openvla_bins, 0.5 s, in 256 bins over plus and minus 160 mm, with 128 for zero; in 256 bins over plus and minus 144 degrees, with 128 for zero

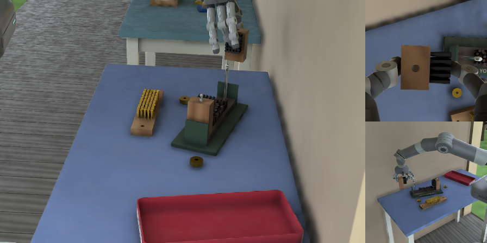R 152 -250 1670, 32 91 28, -37 39 -85, 59, tips 0 -43 176, 30 98 175, 0 39 178, -30 95 176. Camera 729, 4 -89 -46

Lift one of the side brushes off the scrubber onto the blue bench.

139 166 199 128 128 128 73 128 128 128 128 126 129 128 128 128 128 128 128
